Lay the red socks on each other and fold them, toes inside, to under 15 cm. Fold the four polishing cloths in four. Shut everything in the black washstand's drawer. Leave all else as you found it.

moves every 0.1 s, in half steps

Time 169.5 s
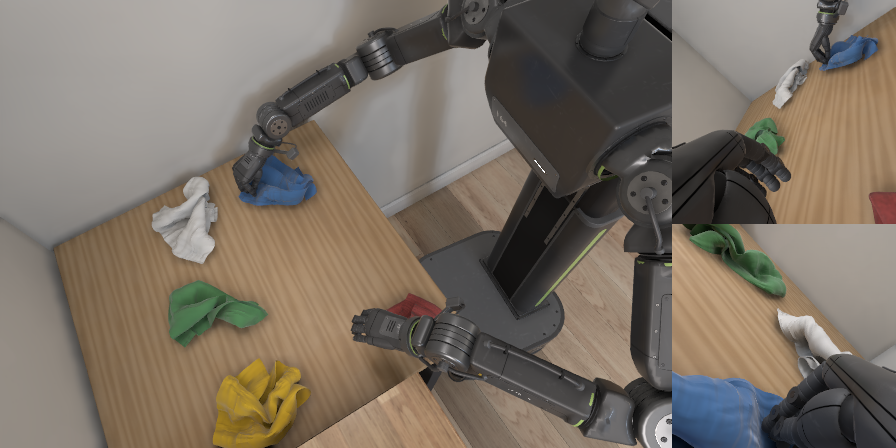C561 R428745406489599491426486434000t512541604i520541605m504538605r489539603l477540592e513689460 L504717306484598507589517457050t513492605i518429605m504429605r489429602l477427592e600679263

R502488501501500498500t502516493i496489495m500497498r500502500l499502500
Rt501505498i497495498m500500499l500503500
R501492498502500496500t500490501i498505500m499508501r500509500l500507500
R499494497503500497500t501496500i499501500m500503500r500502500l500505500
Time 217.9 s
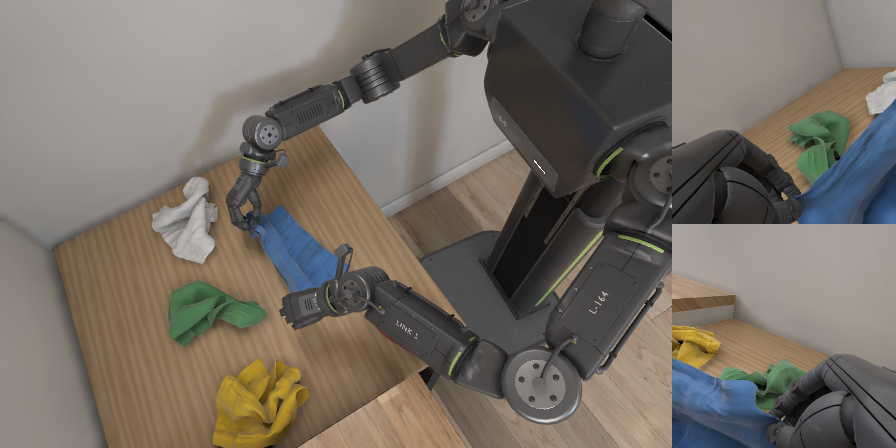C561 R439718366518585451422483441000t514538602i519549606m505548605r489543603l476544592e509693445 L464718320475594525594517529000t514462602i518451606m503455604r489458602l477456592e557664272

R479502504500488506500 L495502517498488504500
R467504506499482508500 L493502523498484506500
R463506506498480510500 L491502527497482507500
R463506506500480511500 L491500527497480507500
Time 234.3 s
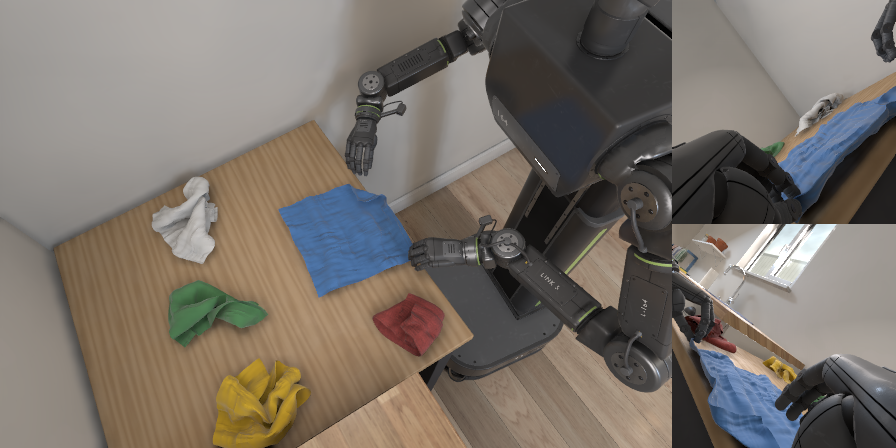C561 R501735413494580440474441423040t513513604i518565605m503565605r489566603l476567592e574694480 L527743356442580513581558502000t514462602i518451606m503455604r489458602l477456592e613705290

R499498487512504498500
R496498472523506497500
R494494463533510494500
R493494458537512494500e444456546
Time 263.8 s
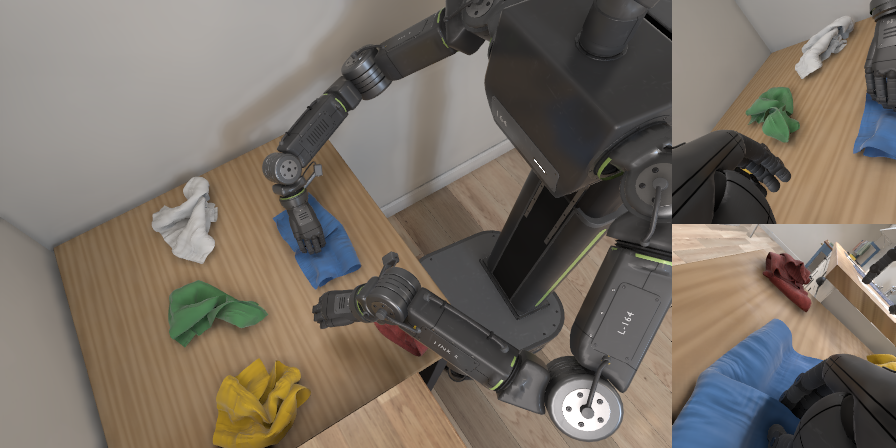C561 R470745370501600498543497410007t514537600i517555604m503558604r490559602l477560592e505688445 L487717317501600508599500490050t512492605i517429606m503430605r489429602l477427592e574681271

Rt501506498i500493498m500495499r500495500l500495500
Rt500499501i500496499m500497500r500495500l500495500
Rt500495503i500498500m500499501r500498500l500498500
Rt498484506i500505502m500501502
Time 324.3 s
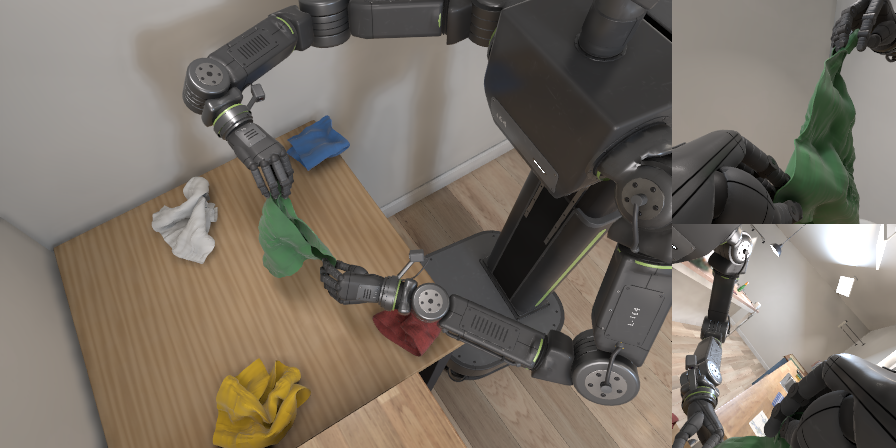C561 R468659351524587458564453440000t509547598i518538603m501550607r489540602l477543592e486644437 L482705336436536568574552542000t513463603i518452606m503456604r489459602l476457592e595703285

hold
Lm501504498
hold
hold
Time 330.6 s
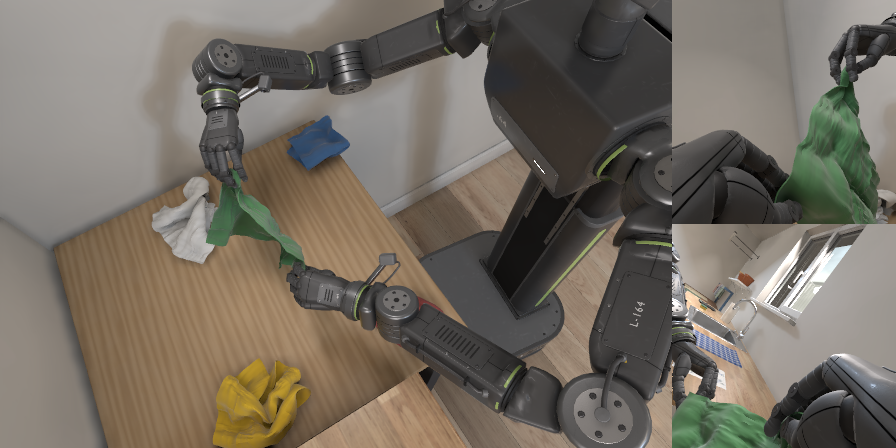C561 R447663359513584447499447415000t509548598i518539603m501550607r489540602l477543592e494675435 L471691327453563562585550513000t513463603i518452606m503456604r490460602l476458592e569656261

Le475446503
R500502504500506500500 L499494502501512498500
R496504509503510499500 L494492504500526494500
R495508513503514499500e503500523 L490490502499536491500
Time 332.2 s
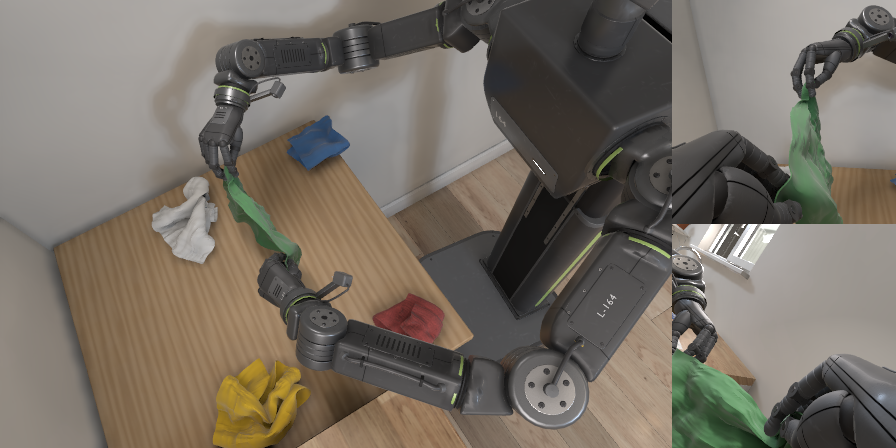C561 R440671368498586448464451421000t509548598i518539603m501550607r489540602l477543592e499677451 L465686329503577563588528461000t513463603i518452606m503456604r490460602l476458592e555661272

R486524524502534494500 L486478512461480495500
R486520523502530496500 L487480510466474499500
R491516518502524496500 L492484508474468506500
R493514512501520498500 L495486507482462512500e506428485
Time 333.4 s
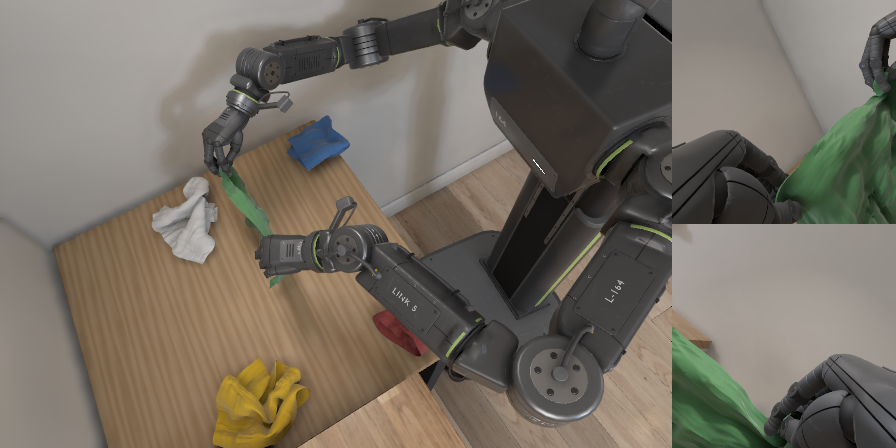C561 R435678375487587452437455437000t509548598i518539603m501550607r489540602l477543592e505680458 L460682332465589528593535506000t513463603i518452606m503456604r490460602l476458592e553646270

R494510510499516497500 L495486507488458519500
R497508507499512497500 L497488507492468514500
L498494504
L500496500498490506500
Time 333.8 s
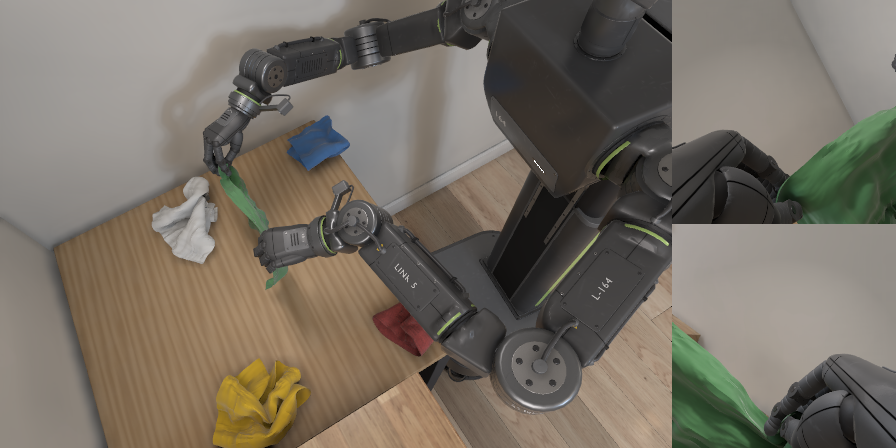C561 R434680376484587453431456442000t509548598i518539603m501550607r489540602l477543592e506681459 L458680333453587515588543522000t514463603i518453606m503456604r490460602l476458592e550650273

R503498499
hold
L504498500500500500500
Le497492501
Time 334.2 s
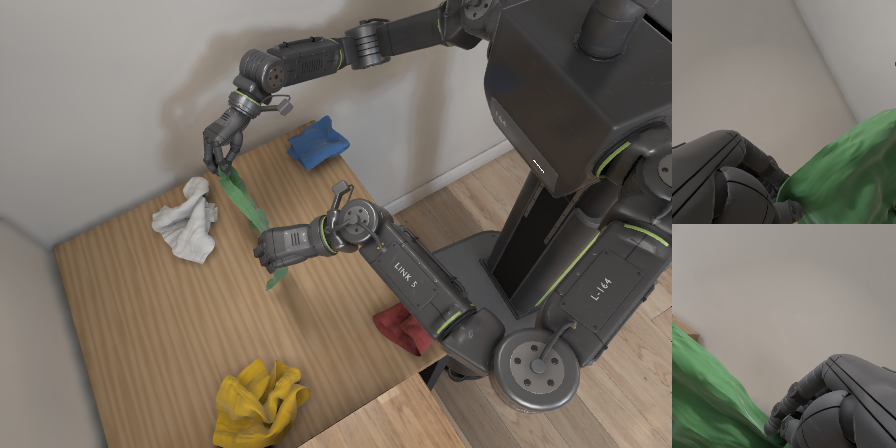C561 R434680376484587453431456442000t509548598i518539603m501550607r489540602l477543592e506681459 L458680332452587515587544522000t514463603i518453606m503456604r490460602l476458592e550651274

hold
hold
hold
hold
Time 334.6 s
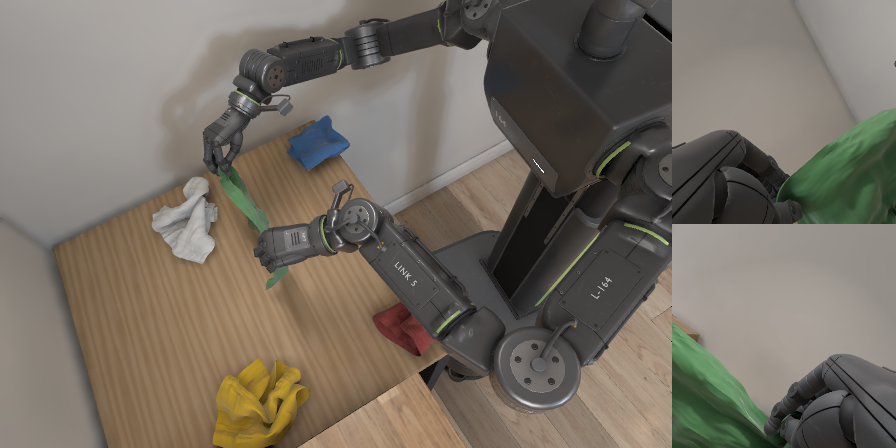C561 R434680376484587453431456442000t509548598i518539603m501550607r489540602l477543592e506681459 L458680332453587515587544522000t514463603i518453606m503456604r490460602l476458592e550650274

hold
hold
R503498499 L503498497
hold
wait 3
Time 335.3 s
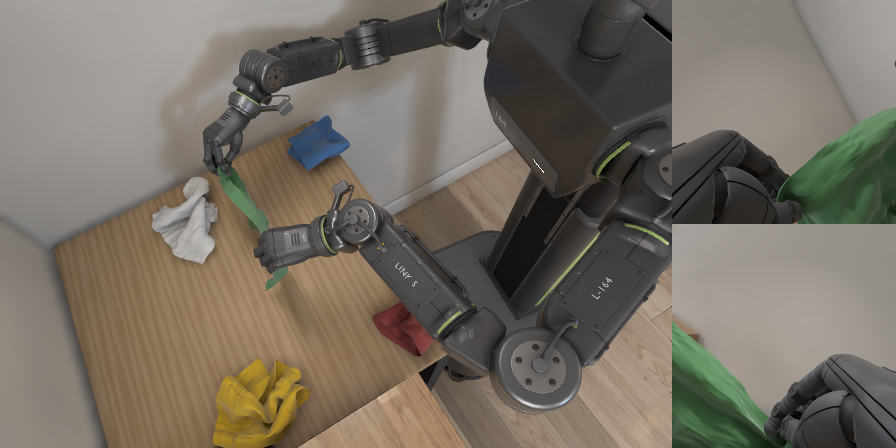C561 R434680376484587453431456442000t509548598i518539603m501550607r489540602l477543592e506681459 L459680332453587515587544522000t514463603i518453606m503456604r490460602l476458592e550650273

hold
hold
Re501510487
Re504528469
Re509544452
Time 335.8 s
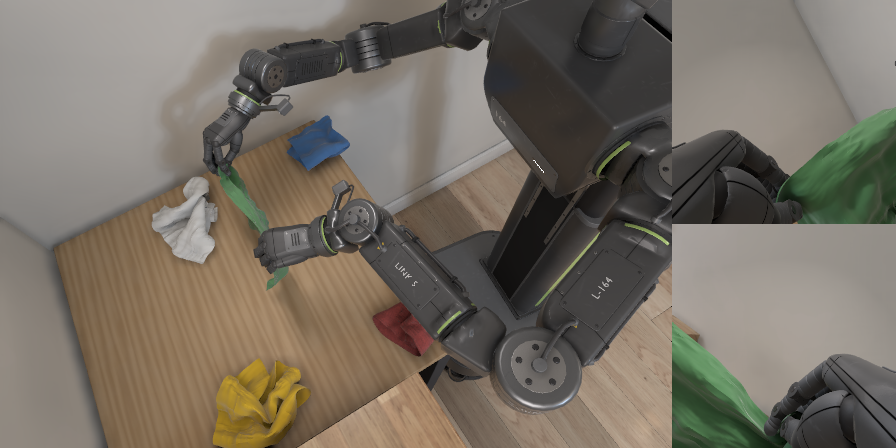C561 R434680376484587453431456442000t509548598i518539603m501550607r489540602l477543592e506683457 L459680332453587515587544522000t514463603i518453606m503456604r490460602l476458592e550650273

Re512550440
hold
R504500500
hold
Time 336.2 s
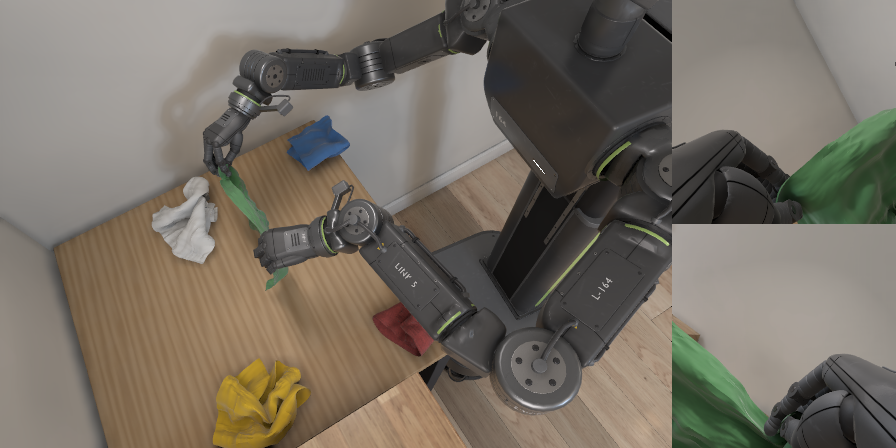C561 R434680376484587453431456442000t509548598i518539603m501550607r489540602l477543592e508689451 L459680332453587515587544522000t514463603i518453606m503456604r490460602l476458592e550650273

hold
hold
R503498499
hold
R508502501 L508504501
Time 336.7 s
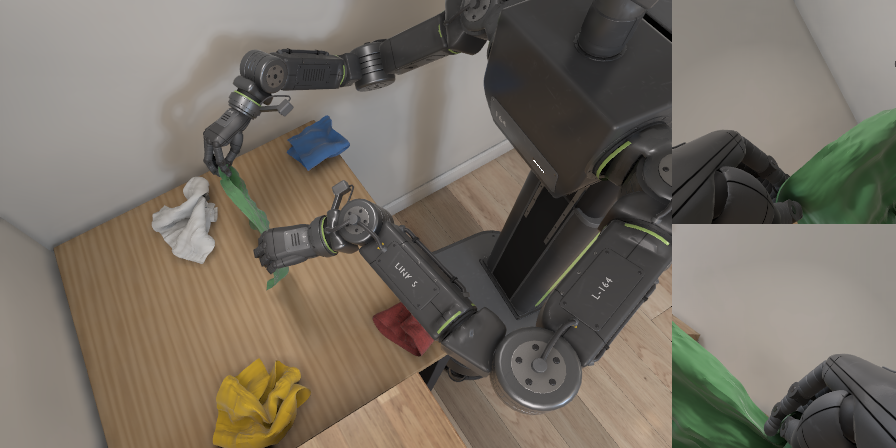C561 R434680376484587453431456442000t509548598i518539603m501550607r489540602l477543592e508689450 L459680332453587515587544522000t514463603i518453606m503456604r490460602l476458592e550650273

R551534517499492502500 L553534518497504503500
R607574540500482506500e593548569 L608576538493506506500e535556484
R658626567496474509500e655560607 L660626568492508508500e543596490
R690662591495470511500e700550624 L690660591492510508500e546626508
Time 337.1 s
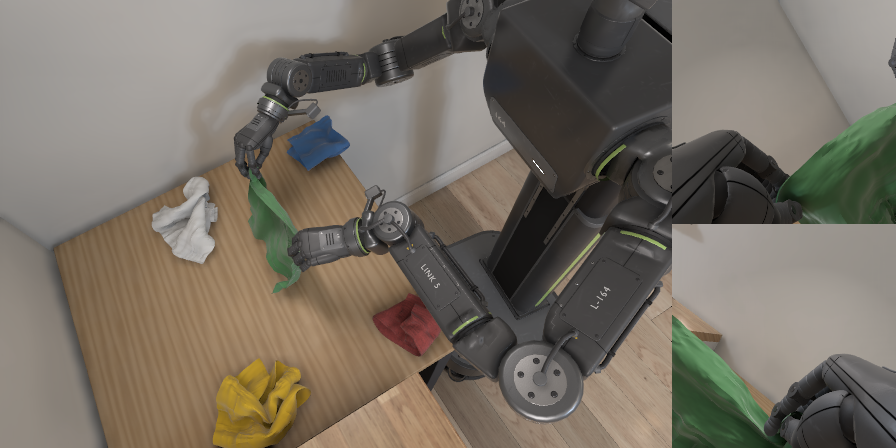C561 R450693382486586450439453437000t509548598i518539603m501550607r489540602l477543592e519695459 L474693338451586513587547518000t514463603i518453606m503456604r490460602l476458592e554657272

R691684598495470511500e713532614 L690682600494510508500e549648529
R675692596496470509500e702516583 L676690597496512509500e576674547
R647686584494470508500e669512542 L651684584495512511500e608682558
R623672570494472508500e632516505 L628670568494510510500e632668563
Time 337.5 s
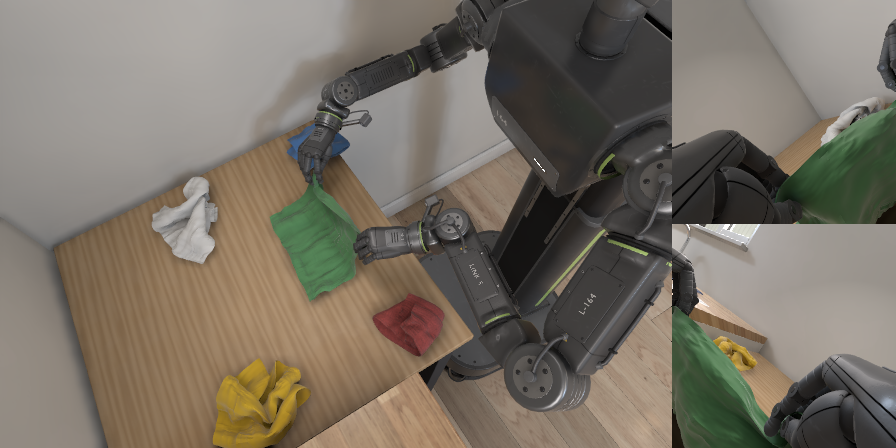C561 R476722397490583446453448429000t509548598i518539603m501550607r489540602l477543592e551700474 L500723353447584513585552511000t514463603i518453606m503456604r490460602l476458592e564682277

R598640556494472508500 L603638554494510510500e615624556
R579608545494470508500 L584604543492510510500
R559572535492470508500 L564570533494510510500
R541546526492470508500 L547546524494510508500
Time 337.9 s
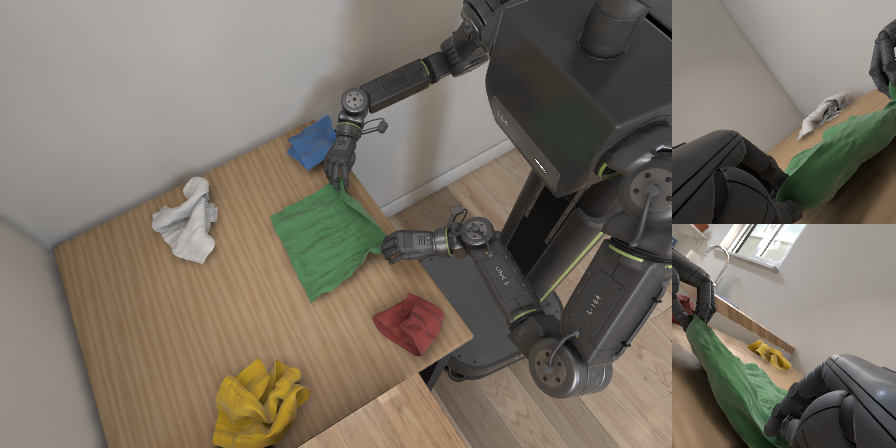C561 R488739404495581441467443425000t509548598i518538603m501550607r489540602l477543592e564702471 L513739360443581512582557505000t513463603i518453606m503456604r490460602l476458592e580699285

R526526515493478506500 L529526514495508507500
hold
L507504503499502502500
hold
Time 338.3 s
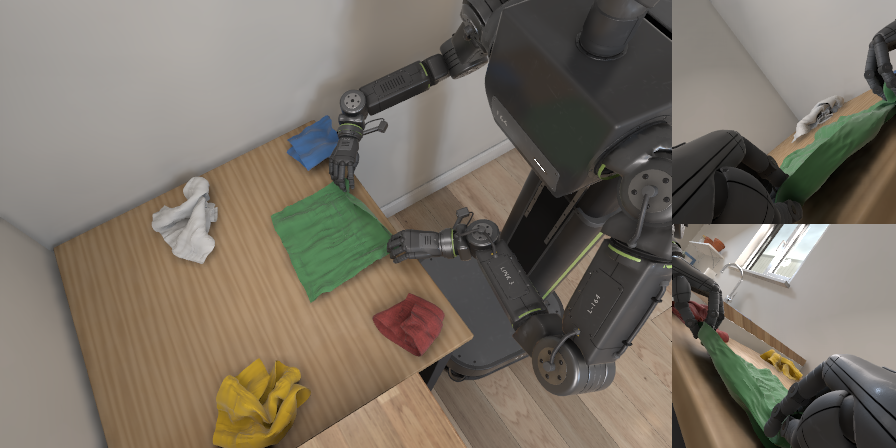C561 R491742405497579439474441424000t509548598i518538603m501550607r489540602l477543592e564703471 L516741361442580513581559502000t513463603i518453606m503456604r490460602l476458592e582700286

hold
hold
R494474493509506495500 L492474494503496493500
R485448489515512489500 L481448488505492483500
R475430483519518486500 L468430483506488474500e487486488
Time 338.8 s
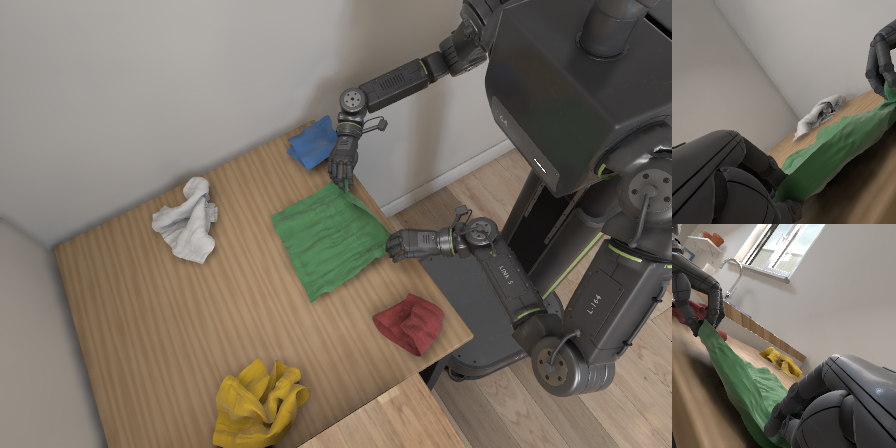C561 R490739405498582442470444422000t509548598i518538603m501550607r489540602l477543592e563702473 L514739360444582513583556504000t513463603i518453606m503456604r490460602l476458592e581700285

R467424480519520484500 L461426480507488473500e470478488
R462426476519520484500 L455428477508488471500e458472487
R457430474521520485500 L450432475510488472500e447464487
R451438471522522483500 L446438473510488472500e444462490
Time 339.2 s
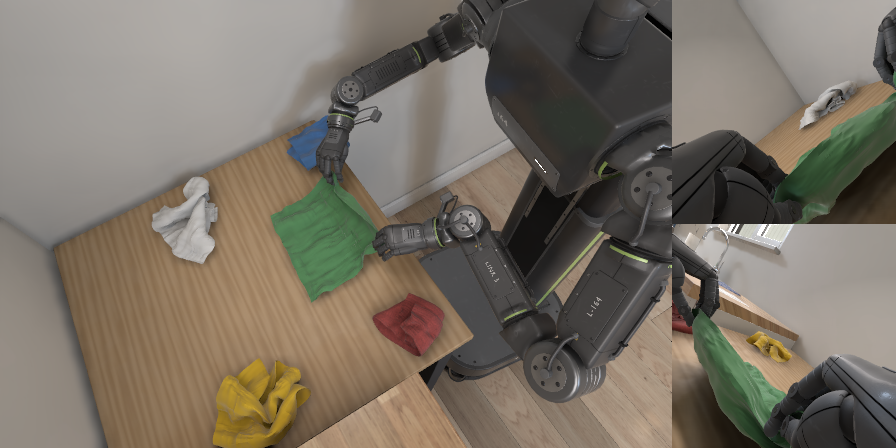C561 R484728401500588452458457420000t509548598i518539603m501550607r489540602l477543592e555696479 L507728357457589513590542512000t513463603i518453606m503456604r490460602l476458592e575696283

R446446469522522483500 L441446469508488471500
R444458468522522483500 L438456466507488473500
R439466469521522485500 L435466464508488471500
R438478468520524482500 L433478464508488471500
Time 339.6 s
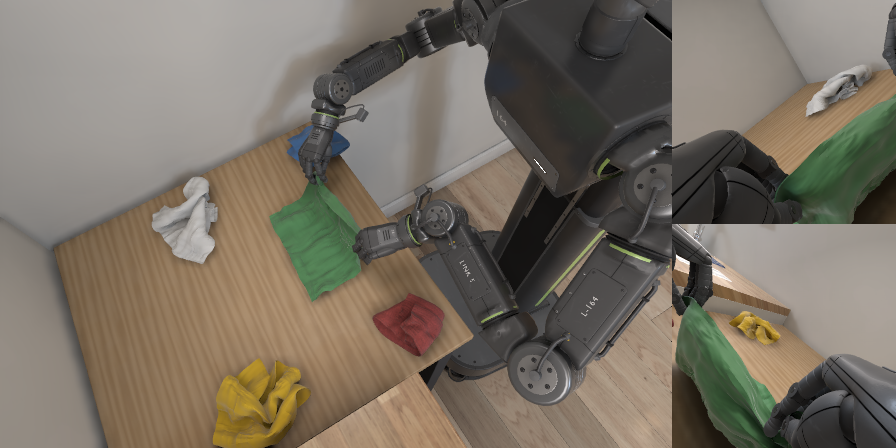C561 R475721397504593463446471421000t509548598i518539603m501550607r489540602l477543592e541692479 L498721352471594514594526520000t514463603i518453606m503456604r490460602l476458592e567690282

R436488467518524482500 L431488463508490471500
R436500467515524480500 L429500462509492473500e458468502
R436512467513524479500 L431512463509492473500e461470506
R438524468511526479500 L433524464509494473500
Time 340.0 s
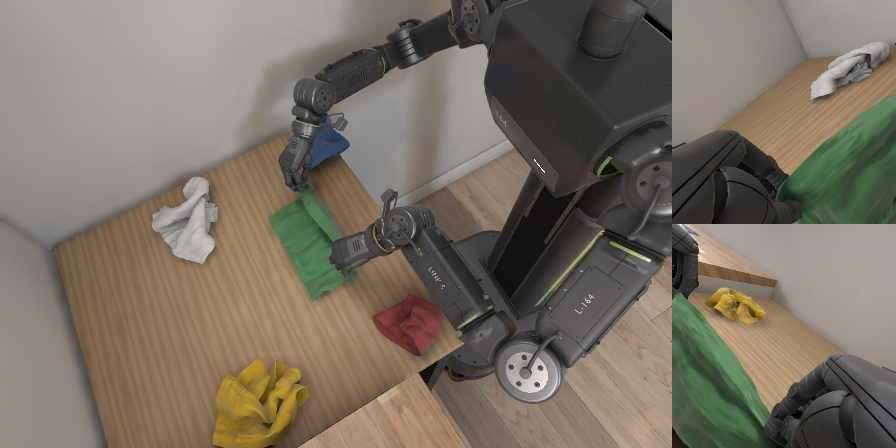C561 R465721392511595471433485427000t509548598i518539603m502550607r489540602l477543592e530694471 L487721346485597517596510525000t514463603i518453606m503456604r490460602l476458592e561685283

R441534469512526477500 L435534464509494473500
R445544471512526477500 L438544466509494473500
R449554472512526477500t508518488 L442552467509494473500
R452562474512524477500 L448562470509494473500
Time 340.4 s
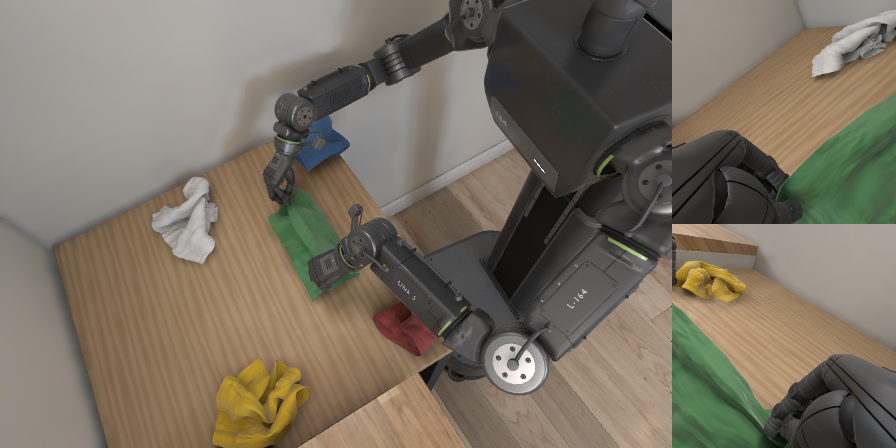C561 R455728388520595475423499437000t509549598i518539603m502550607r489540602l477543592e522696460 L477727341500598522596494528000t514463603i518452606m503456604r490460602l476458592e555683286

R458568476511524479500 L452570474508494475500
R463574478513524479500l500499500 L458574476508494475500
R468574483513524479500 L465574479508494475500
R481554488509518484500 L477554486
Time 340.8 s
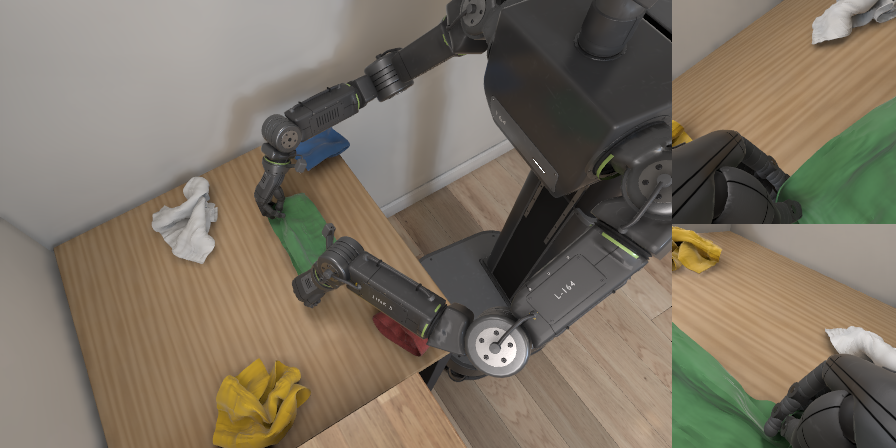C561 R449738384528593477417511446000t509549598i518539603m502551607r489540602l477542592e517698450 L470737338512596526593480530000t514463603i518452606m503456604r490460602l476458592e550683293

L490530492502496490500
R499510497
hold
hold
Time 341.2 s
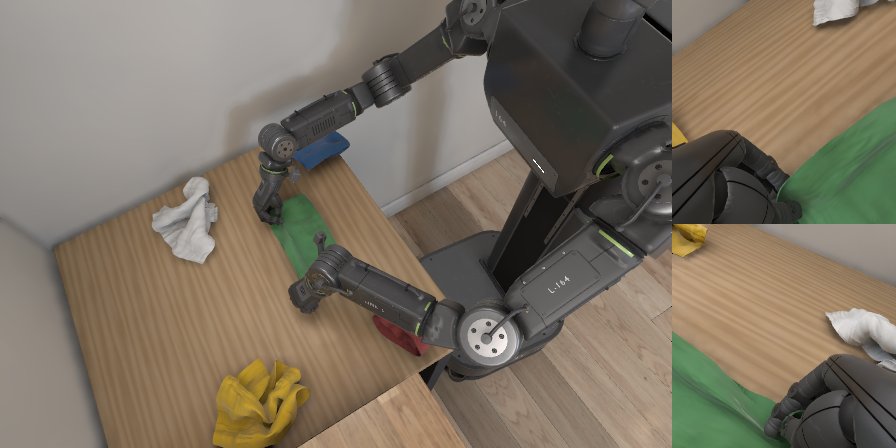C561 R447743384531592478414518452000t509549598i518539603m502551607r489540602l477542592e516698447 L468743337517594528591474532000t514462603i518452606m503456604r490460602l476458592e549684296

hold
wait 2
R507498494 L507498494
R508498490 L509498489
Rt506510494i498492496m502488494r500502500l500502500 L507498488t501489495i499509496m500502499r500498500l500499500
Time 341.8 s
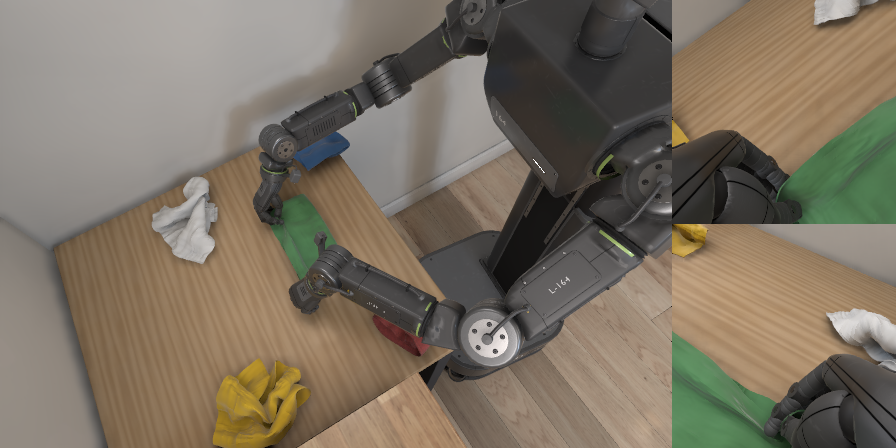C561 R448743383531592478414517452000t509549598i518539603m502551607r489540602l477542592e516698446 L469743336517595528591474532000t514462603i518452606m503456604r490460602l476458592e549684295

R503498493t504495502i499502500m502493496r500506500l499506500 L504498491t500499499i500504498m500498500r500494500l499495500
R500498496t504481506i500511502m502499498r500507500l499512501 L500498494t499509501i500498499m500494500r500491500l500491500
R497498497t504480507i501509502m502497498r500507500l500506500 L497498497t499508502i500499500m500496501r500493500l500494500
R497498497t506472508i501516503m502501498r500508500l500506500 L497498497t499513502i500494500m500492501r500493500l501493500
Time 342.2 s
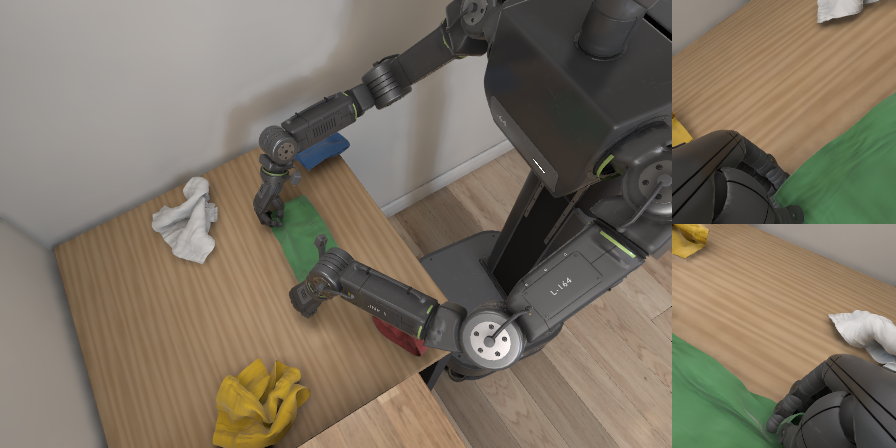C561 R448743382531592478414517452000t509540601i518544604m503551606r489547602l476551592e516698446 L469743335517595528591474532004t513468604i518451605m503452605r490452602l476451592e549684294

R497496497t507478505i500511502m501499498r500505500l501502499 L497498497t500506501i500497501m500496501
R497496497t503487501i500513500m501506498r500507500l500506500 L497498497t500507500i500494500m500494500r500493500l500493500
R495494496t499500500i500507501m500503499r500503500l500504500 L496496494t500501500i500499500m500499500r500497500l500497500
R489484495t498501499i500508500m500507500r500505500l500506500 L493484491t500503500i500496500m500496500r500495500l500495500
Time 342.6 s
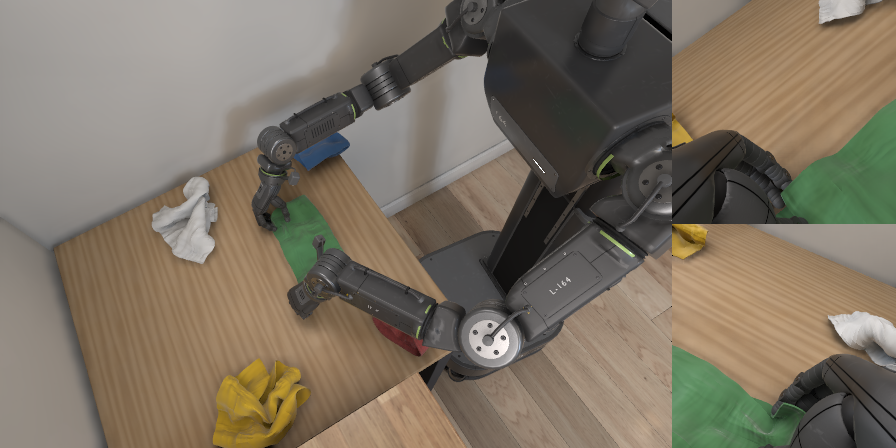C561 R447743381531592478414518452024t514520605i518559605m504554604r489554602l477555592e515698445 L468743334517595528591474532017t513476605i518446605m503446605r489446602l477444592e549683295

R483470495i500502500r500504500l500505500 L489470485t500501500i500499500m500499500r500498500l500498500e489480491
R478460495i500498499m499503501 L485460479t500503500i500496500m500497500r500497500l500496500
R478456495t499497500i500498500m499503501r500504500l500504500 L486456477500502500500t500501500i500499500m500499500r500499500l500499500
R489460495500490504500 L495456476500508506500t500503500i500497500m500497500r500497500l500497500
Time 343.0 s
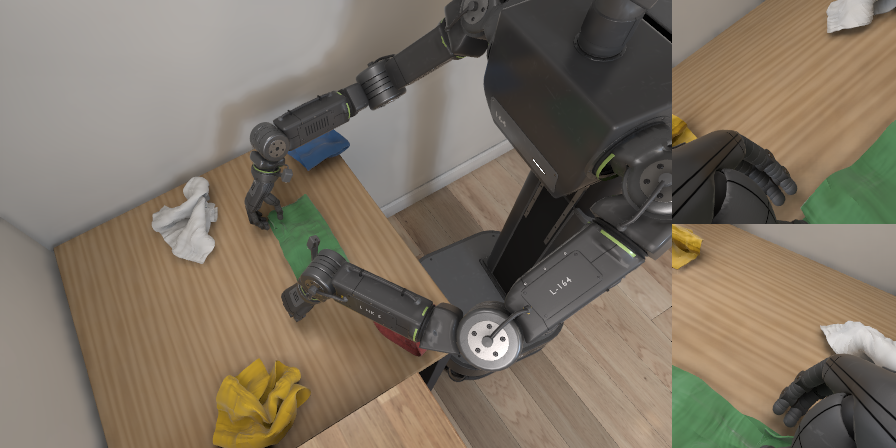C561 R444739381531592478414517452025t513521604i518560605m504558605r489558602l477560592e512696444 L466739332517595528591474532021t512477605i518444605m503444605r489443602l477441592e547680293

R500468494500478511500t500496500i500502500m500503500r500503500l500503500 L508460475497516514500t500502500i500499500m500499500r500499500l500499500
R513474495501468513500t500497500r500503500l500503500 L517462475495522517500t500504500i500497500m500497500r500497500l500497500
R518476494500464515500l500502500 L524464473494526519500t500502500i500499500m500499500r500499500l500499500
R519478495500462515500t500497500i500503500m500503500r500503500l500503500 L524466473493526521500t500503500i500497500m500496500r500497500l500497500
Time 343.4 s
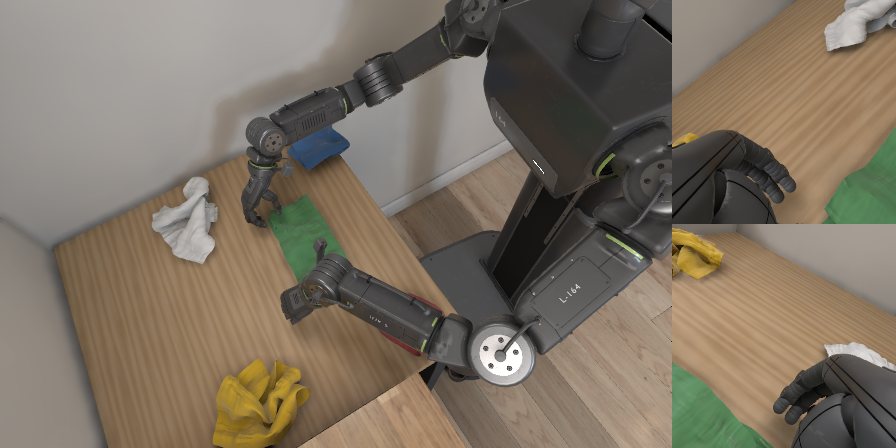C561 R444733380528594482421513440032t513517605i518561605m503561605r489562602l477564592e511695445 L466732327512596524596482523027t512481605i518441606m503441606r489440602l477439592e551679287

R519478495498462514500 L524466473493526521500t500501500i500499500m500499500r500499500l500499500
R519478495498462514500t500496500i500504500m500504500r500504500l500504500 L523466475493526521500t500503500i500496500m500496500r500497500l500496500
R519478495498462514500t500498500i500502500m500502500r500502500l500502500 L523466475494526519500t500502500i500498500m500499500r500499500l500498500
R519478495500462515500t500495500i500504500m500504500r500505500l500505500 L523466475494528519500t500504500i500496500m500497500r500496500l500496500
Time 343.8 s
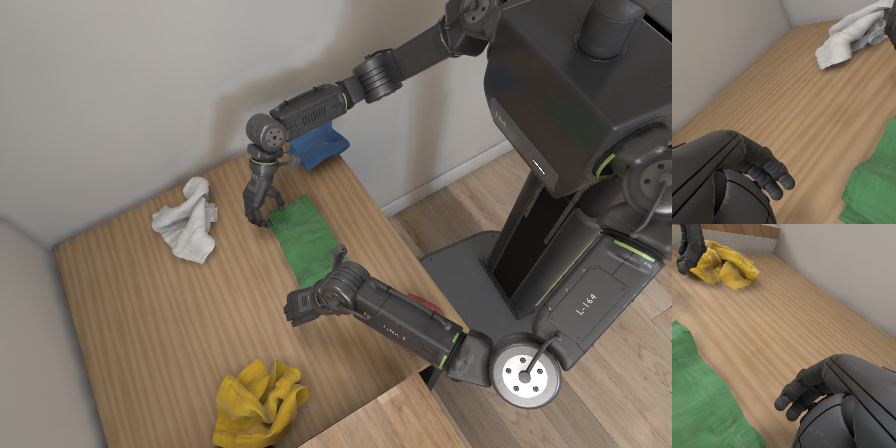C561 R446730379524596487434506425039t512514605i518565605m503565605r489565602l477567592e511694447 L470727323504598519599494509032t512483605i518438606m503438606r489438602l477436592e557677279

R518478494500462515500t500498500i500502500m500502500r500502500l500502500 L523466475493528521500t500502500i500499500m500499500r500498500l500499500
R517478496500462515500t500495500i500505500m500505500r500505500l500505500e489484511 L524466473493526521500t500503500i500497500m500497500r500496500l500497500
R517480496498464514500e487478516 L523468475494524519500r500498500
R513484499500474511500e488480514 L518476482497518514500
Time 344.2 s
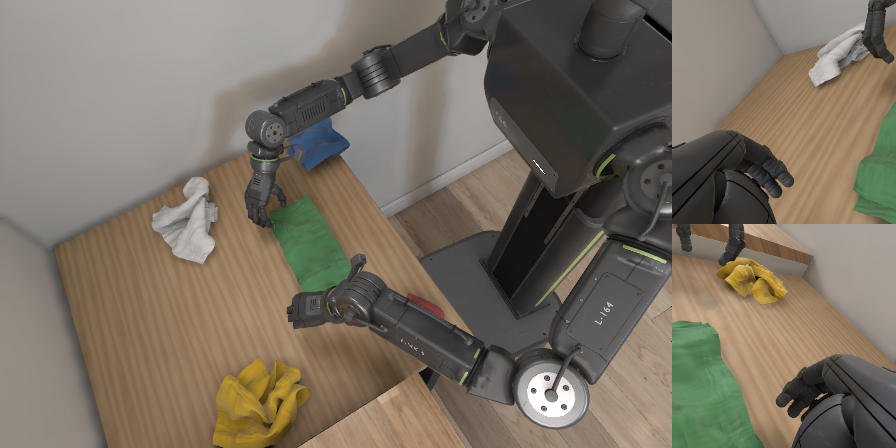C561 R449727379517598492451501413047t512510605i518569605m503569605r489570602l477572592e509692449 L473721319496599515600505495038t512486605i518435606m503435606r489434602l477433592e563675273

hold
R504496500499494502500
hold
hold
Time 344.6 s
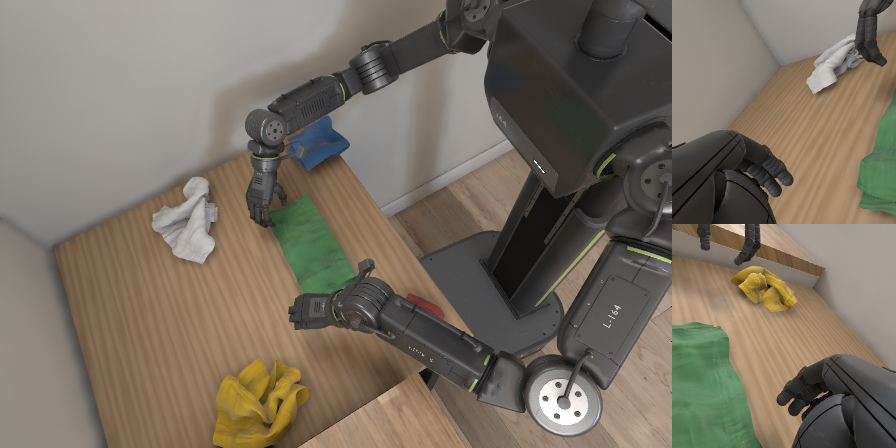C561 R449726379516599492456500410049t512509605i518570605m503570605r489571602l477573592e509690450 L474720318493599515599509490039t512486605i518435606m503435606r489434602l477432592e565674271

hold
R514502493499486502500t500498500i500502500m500502500r500502500l500502500
R523508486500472506500
R531512478499460508500t500496500i500504500m500503500r500503500l500503499
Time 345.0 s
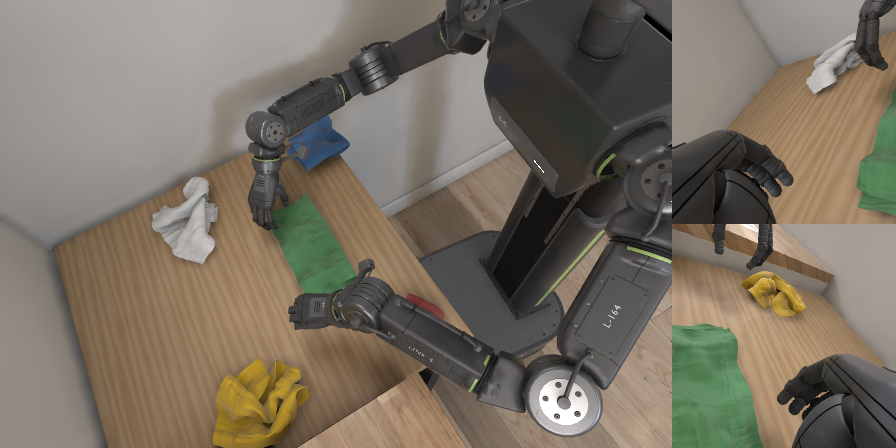C561 R451727377515599493464499407052t512507605i518572605m503572605r489572602l476575592e509690449 L474720318493599515599508490039t512486605i518435606m503435606r489434602l477432592e565674271

R533514477498456510500i500502500l500501500e490496487
R534514475498454510500t500496500i500504500m500504500r500504500l500503499e488494486
R533514477499454508500i500502500m500503500l500503499e485488489
R535514478499454508500t500496500i500504500m500504500r501504500l500504499e483484489
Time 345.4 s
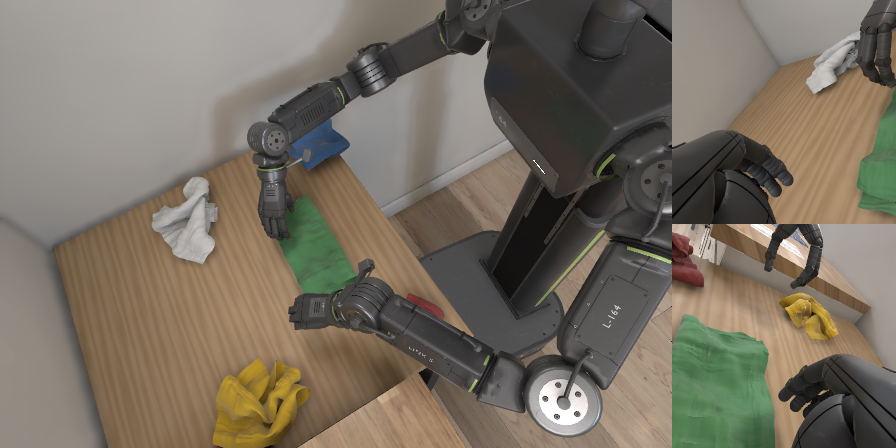C561 R456730373511599496489497401060t512503605i518576605m503576605r489576602l477577591e507690448 L474720318493599515599508490039t512486605i518435606m503435606r489434602l477432592e565674271

R535514478499454508500e481482488
R536514476498454510500t500496500i500504500m500504500r500503500l500503499e483486484
R534516475498452510500e482486482
R533524477498452510500e482488475
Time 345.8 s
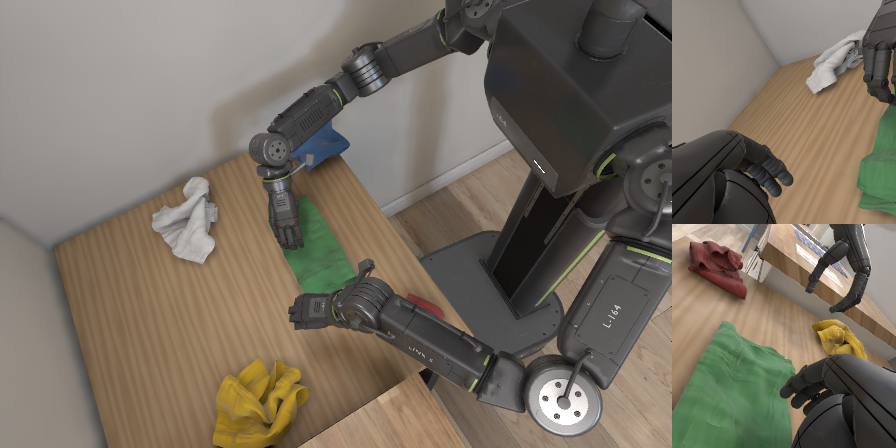C561 R461732370506600497515496401068t512499605i518580605m503580605r489579602l477580590e505687446 L474720318493599515599508490039t512486605i518435606m503435606r489434602l477432592e565674271

R533534479499450508500r500501500e481488473
R532542481499450508500e481490466
R529546482499452508500e482490465
R521542485498464506500e487492469
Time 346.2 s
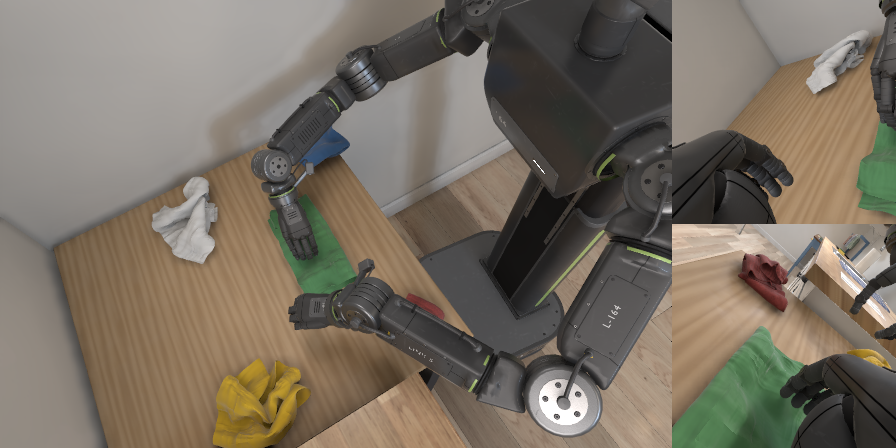C561 R466739366503600498541497409069t512499605i518580605m503580605r489580602l477580590e502686442 L474720318493599515599508490039t512486605i518435606m503435606r489434602l477432592e565674271

R514538493e492494477
R507534499e496500483
R504530502
R502522501
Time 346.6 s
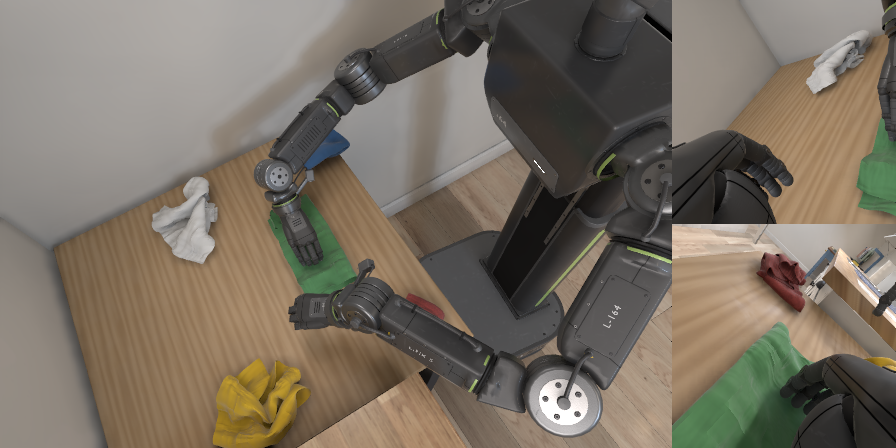C561 R466745366502600497546497411069t512499605i518580605m503580605r489580602l477580590e501685439 L474720318493599515599508490039t512486605i518435606m503435606r489434602l477432592e565674271

R502512501501500503500
Rt500501500
R502506501500500500500
hold
hold
